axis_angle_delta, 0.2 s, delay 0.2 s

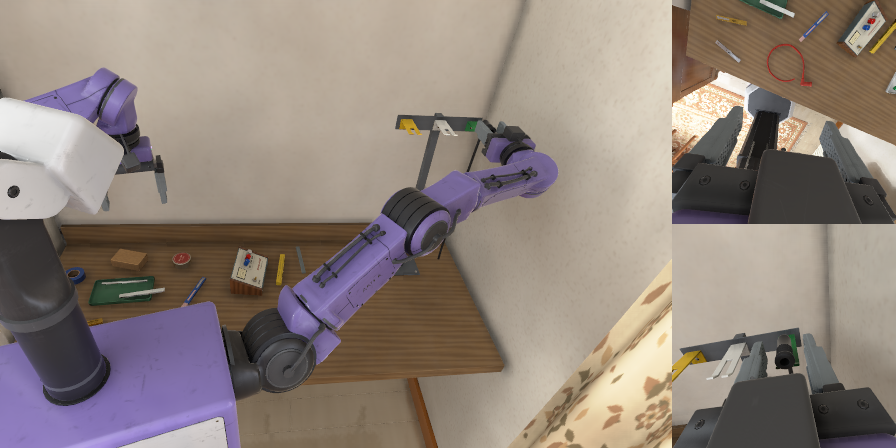R 441 -867 566, 97 -24 0, -24 -97 0, 45. L 482 -63 466, 0 0 -100, 0 -100 0, 94. Base. Camera -275 -143 986, 70 -34 -63, -36 -93 10

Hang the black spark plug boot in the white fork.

right position: 0.0 0.1 0.0; rotation: -0.68 0.21 -0.71 0.1; gripper: 0.1
left position: 0.0 0.1 0.0
base: 0.0 0.0 0.0
